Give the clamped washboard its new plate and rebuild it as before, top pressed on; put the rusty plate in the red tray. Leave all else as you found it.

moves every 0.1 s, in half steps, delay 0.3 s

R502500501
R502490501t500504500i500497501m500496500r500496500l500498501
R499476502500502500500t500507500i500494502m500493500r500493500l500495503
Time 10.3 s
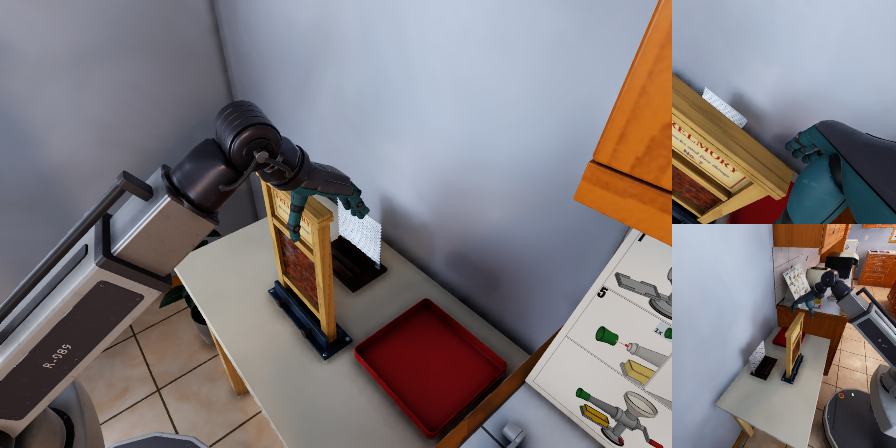C540 R489607381501600500579499561093t515490622i521603619m504605623r487605619l472601598e451572353

R493458512500506500500t500510500i500491503m500490500r500490500l500493504
R484444523499512502500t500510500i500490503m500489500r500490500l500494503
R475438539499516502500t500511500i500489502m500489500r500490500l501493503
R469446556499520502500t500505500i500499500m500500499r500495500
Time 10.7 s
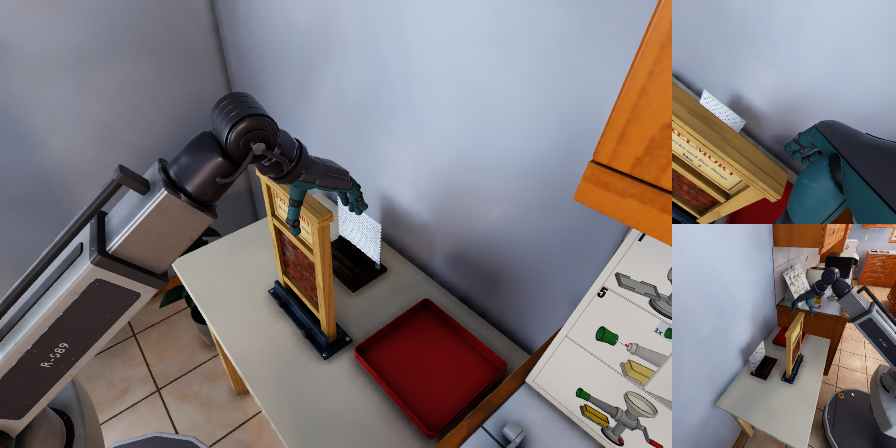C540 R489604382501600500580499561092t515494622i521601620m504601623r488601620l472599600e451570353

R470458568500522500500t501517499i500492501m500496500r500495500l500495502
R476474569500520500500t500498500i500496500m500498500r500500499l500499500
R485486558500514500500t500499500m500495501r500497500l500498501
R494494543t500498500i500499500m500499500r500497500l500498501
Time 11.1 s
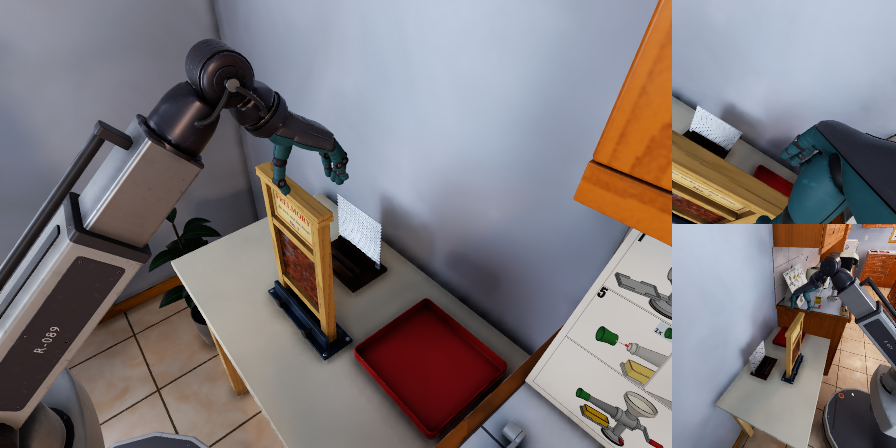C540 R483591392500600500587500549070t515506622i521590622m504591623r488590620l472590604e446559363

R499498522502502501500t501521497i499488500m500493499r500497500
R500500507t500499500i500500501m500498500l500501500
Rt500498500i500501500m500499500l500499500
Rt499491501i500506500
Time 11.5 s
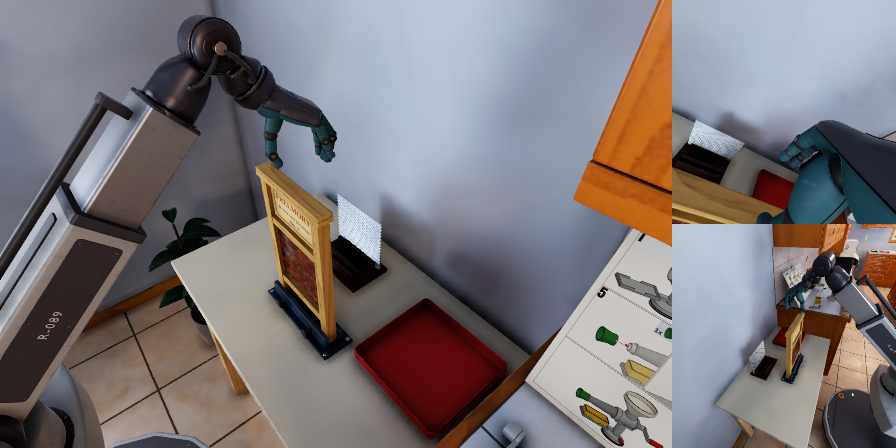C540 R479588403500600500591500541061t515510622i521585623m504587623r488586620l472588605e442555376

hold
hold
hold
R504500500
hold
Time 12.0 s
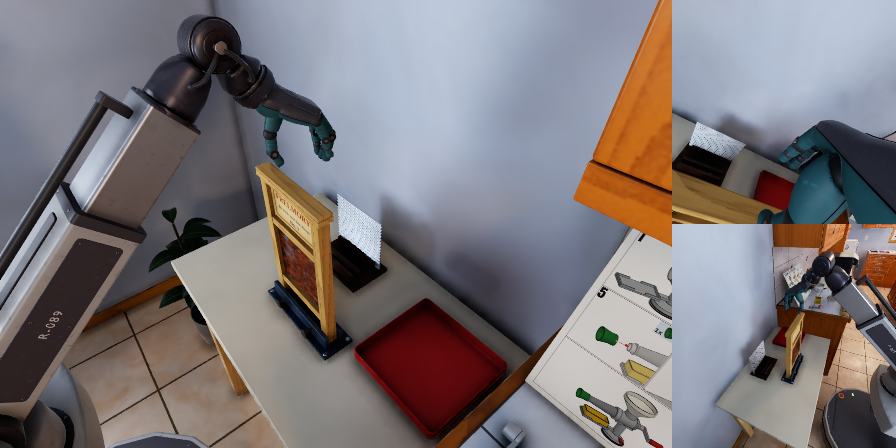C540 R479588403500600500591500541059t515511622i521585623m504585623r488585619l472586605e442555377

R504502500
hold
R503500499
B500499501
B499490509
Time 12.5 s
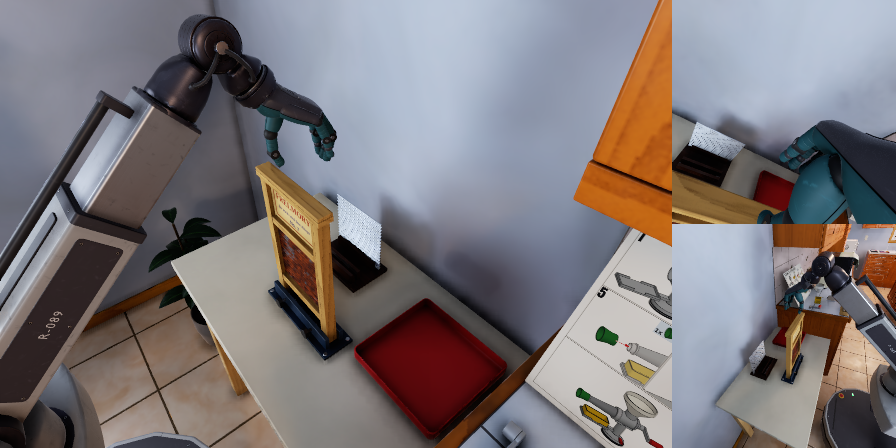C540 R479588403500600500591500541060t515511622i521585623m504585623r488585619l472586605e442555377

B497476522
B496462534
B495452543
B495446548
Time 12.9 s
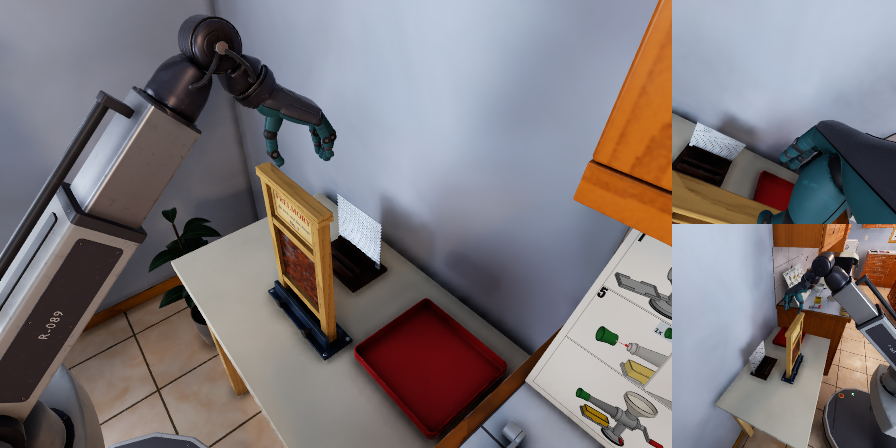C540 R479588404500600500591500542060t515511622i521585623m504585623r488585619l472586605e442555376

B495447548
B496453542
B496465532
B498479520
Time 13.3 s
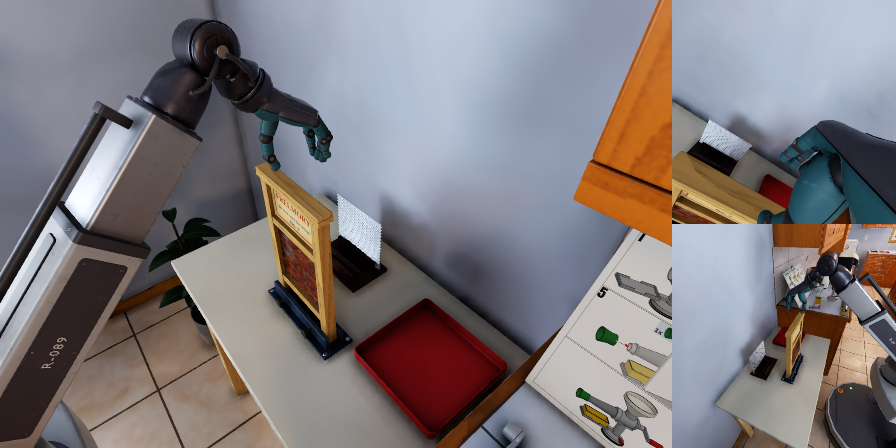C540 R478588401500600500586500551060t515511622i521585623m504585623r488585619l472586605e444555369

hold
hold
hold
hold
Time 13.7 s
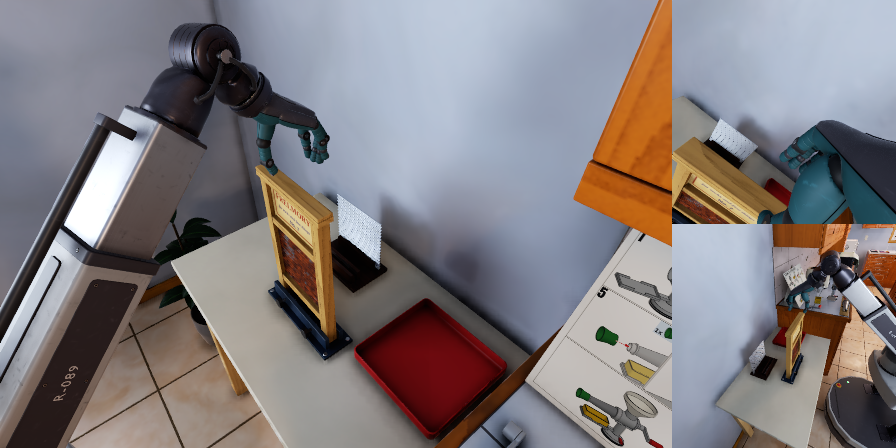C540 R476588399500600501580500561060t515511622i521585623m504585623r488585619l472586605e445555365

hold
hold
hold
R499518504500504500500t500502500i500503500m500499500r500498500l500505499
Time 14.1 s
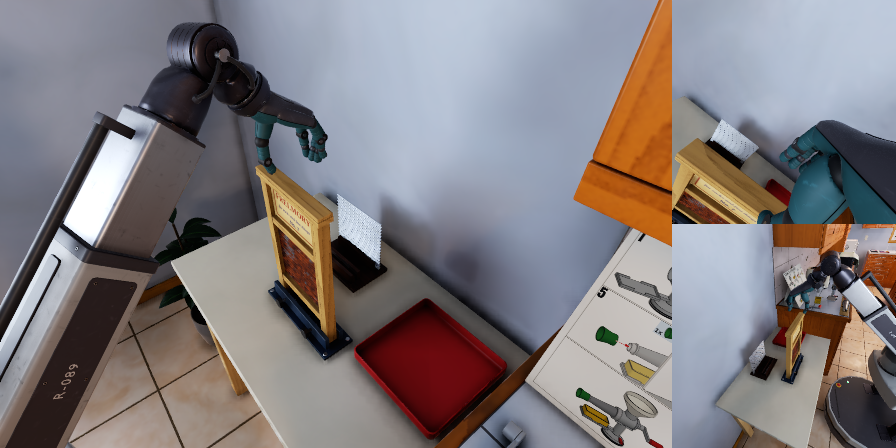C540 R476588400500600500579500561060t515511622i521585623m504585623r488585619l472586605e445555365

R496540507500508500500t500506500i500499500m500495500r500495500l500502500
R493560510500512500500r500495500
R493568510499512501500t500503500m500495500r500495500l500497501
R494560506499508501500i500498500m500495500r500495500l500496501
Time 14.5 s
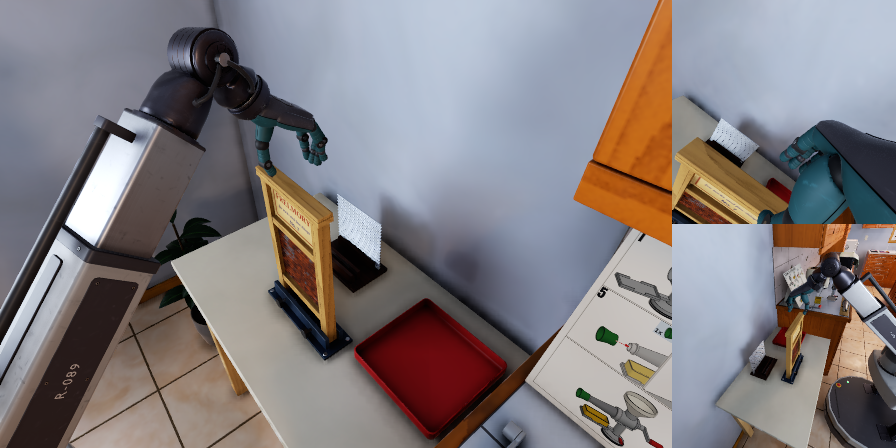C540 R475591400500600500581500559059t515512622i521586623m504585623r488584619l472589604e445556365

R499542501m500495500r500495500l500496501
R503520500m500495500r500495500
R503506500t500502500i500499500m500495500r500495500
Ri500499500m500495500r500495500
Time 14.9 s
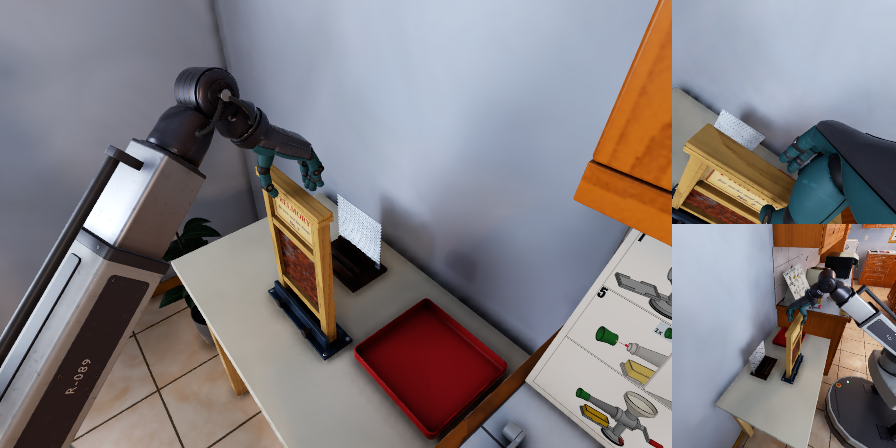C540 R474604401500600500584500554050t515516622i521583623m504578623r488578619l472585605e442568367

Rt500503500m500495500r500495500
Rt500503500i500499500m500499500r500501500
Rt500503500r500501500l500503499
Rt500505500m500501500l500504499
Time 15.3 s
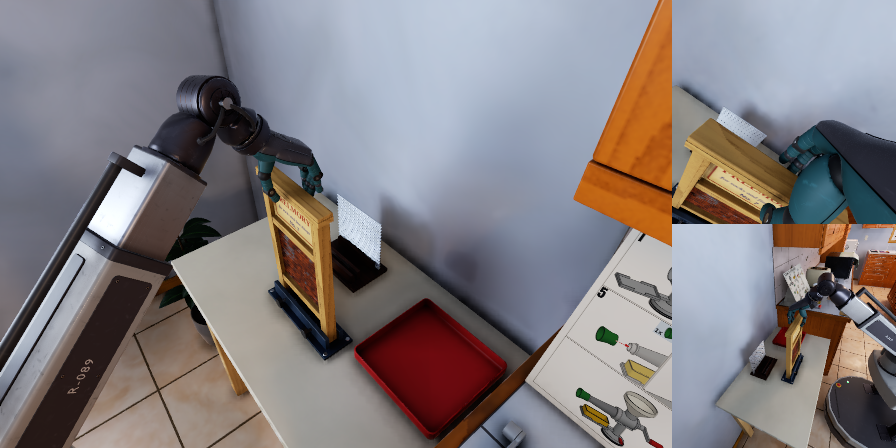C540 R474605401500600500584500554046t515517622i521582623m504572623r488573619l472584606e442570367

Rt500505500i500504500l500505499
Rt500505500l500504499
Rt500505500i500504500
Rt500505500i500504500
Rt500504500
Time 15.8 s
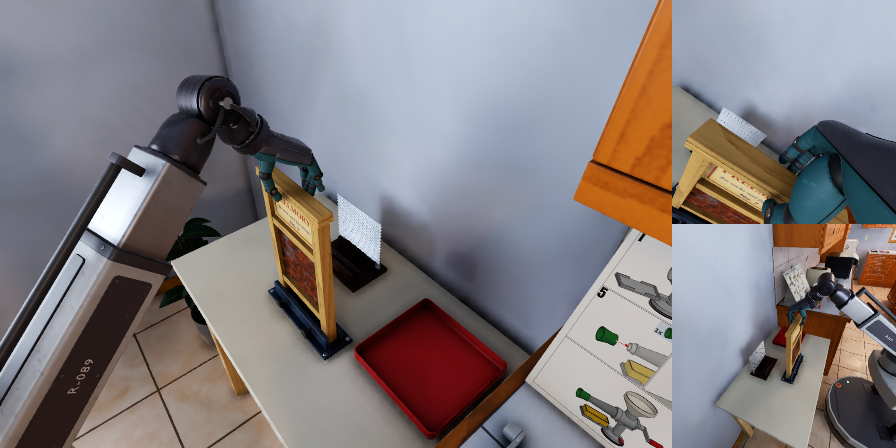C540 R474605401500600500584500554041t515522622i521581623m504573623r488574620l472587605e442570367

Rt501510497i500497500m500496499r500501500
Rt503530487i500483501m500490497r500500499l500498501
Rt506545472i500472498m500484494r500497499
Rt508547468i499473497m501482493r500492499l501497501
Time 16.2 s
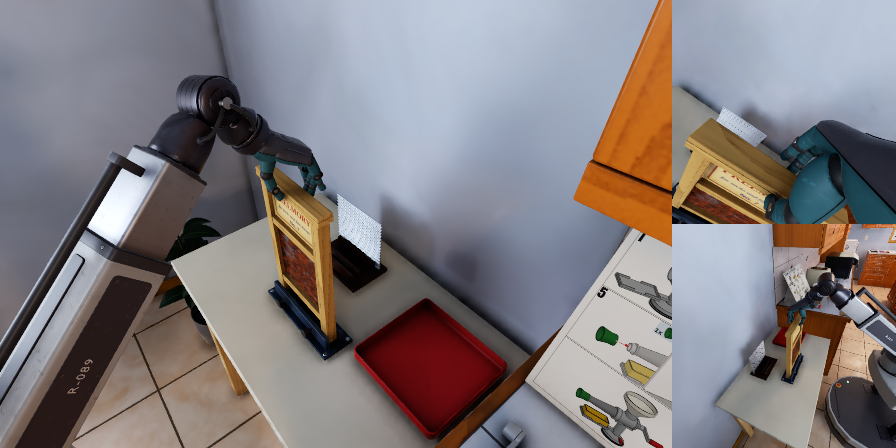C540 R474605401500600500584500554039t515527623i521588623m504573623r488574620l472590604e442570367

R506498503t509549467i499480495m501475492r501491499l501497501
R506496503t509549467i499478493m501473491l500497501
R506494503r501490498l500497501
R506492503t509550465i500479494l500497501
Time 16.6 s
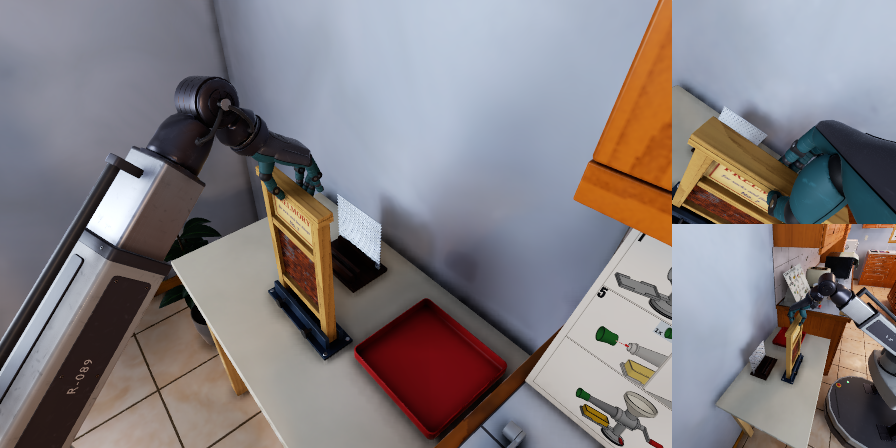C540 R473605401500600500584500554026t515531621i520572624m504573623r487575619l472587605e441570367

R504490501l500497501
R504488501
R504486501i500481495m501475490l500497501
R504492501
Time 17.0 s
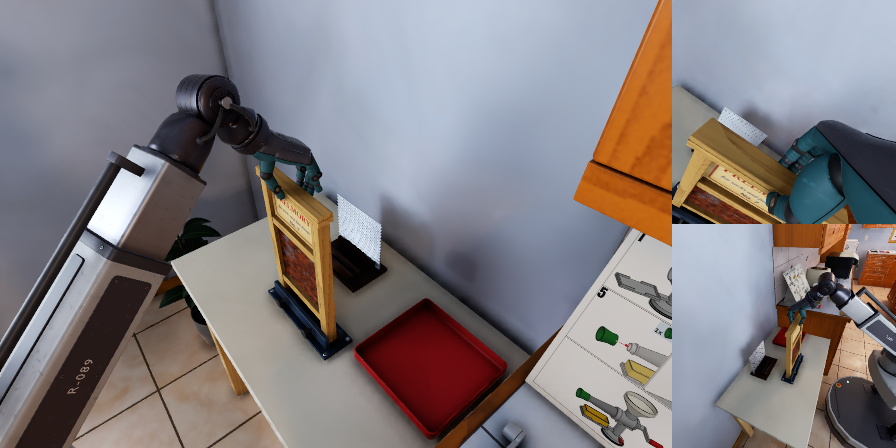C540 R473605401499600500584501554026t515530622i520570623m504571624r488573619l472584606e442570367

R504494501t509551464l500497501
Rl500497501
hold
Rl501497500
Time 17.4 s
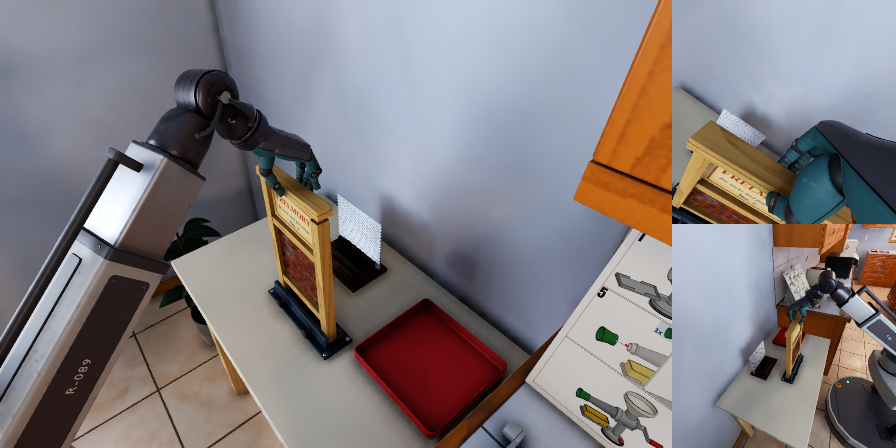C540 R473603401500600500584500554026t515530622i521570623m504572624r488573619l472581607e442568367

Rl501497500
Rt508549468i500482496m500477491r500492498l500497500
Rt507543475i500487497m500479492r500493499l500493501
Rt506537481i500492498m501481493r500494499
Rt505533484i499494499m501482494r500495499l500496500
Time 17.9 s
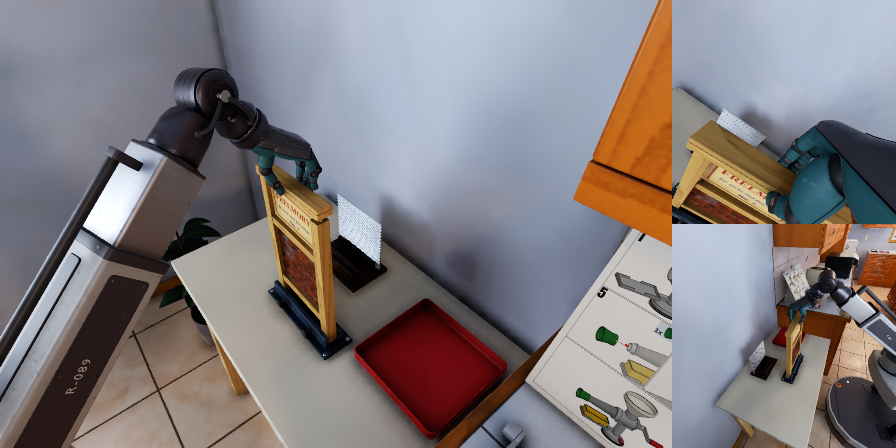C540 R473603401500600500584501554026t515530622i521570623m504572624r488573619l473576607e442568367

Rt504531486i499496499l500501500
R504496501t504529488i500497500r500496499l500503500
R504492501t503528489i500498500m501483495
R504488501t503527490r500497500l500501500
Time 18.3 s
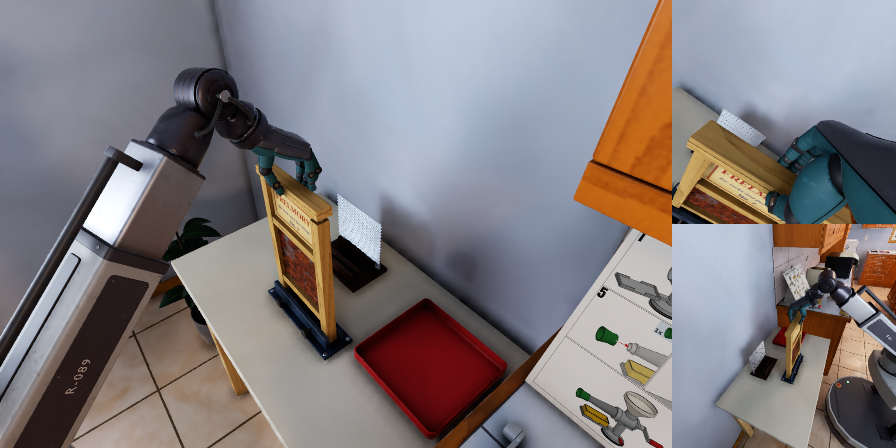C540 R473603401500600500584501554027t515530622i521571623m504572624r488573619l472572608e442568367

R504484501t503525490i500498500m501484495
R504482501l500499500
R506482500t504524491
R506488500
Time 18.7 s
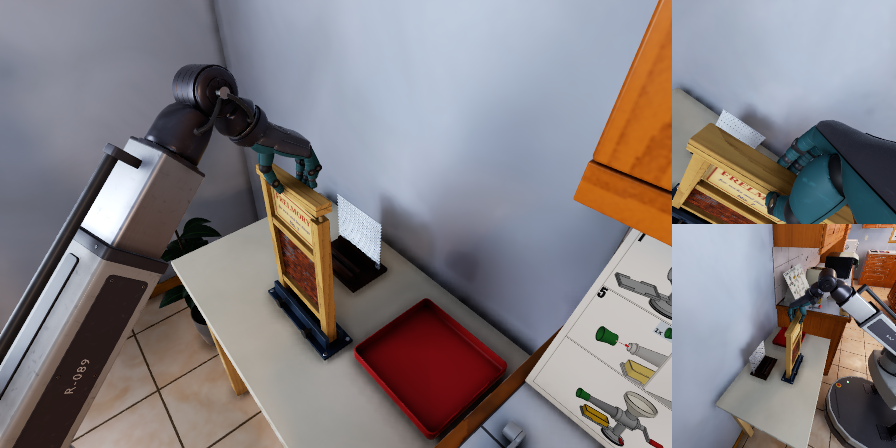C540 R473601401499600500584501554027t515530623i521572623m504572625r487574619l473575608e442567367

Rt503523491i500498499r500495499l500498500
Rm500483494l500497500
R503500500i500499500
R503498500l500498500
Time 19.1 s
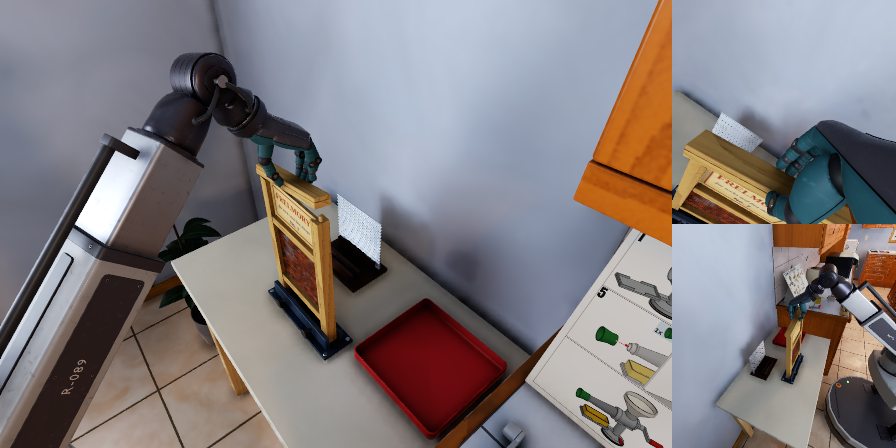C540 R473598401499600500584501554027t516530622i521572623m504572625r487574620l473574608e442563368

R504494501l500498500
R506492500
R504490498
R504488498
